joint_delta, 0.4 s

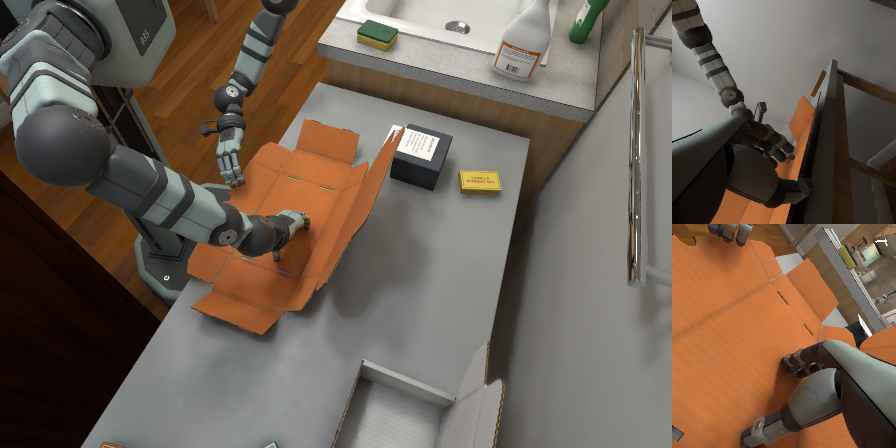R joints 117 52 11 99 -4 -27 -111, 434 -295 14, 1 1 -100, 31 95 1, 77, tips 13 -7 104, 18 83 106, 4 81 105, -10 85 102. L joints 79 -5 25 110 -64 35 -131, 290 -163 30, 34 -56 -75, -3 79 -61, 33, tips 15 -16 105, 18 -61 105, 3 -61 105, -10 -61 102. Torso joints 734. Base. Camera 593 -722 773, -7 53 -84, 99 13 0

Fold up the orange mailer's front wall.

R478483505488509510509503t499501500i500503498m497512502 L651505536521636455724487t497497499i500500500m500500500r500500500 T499 B500500500
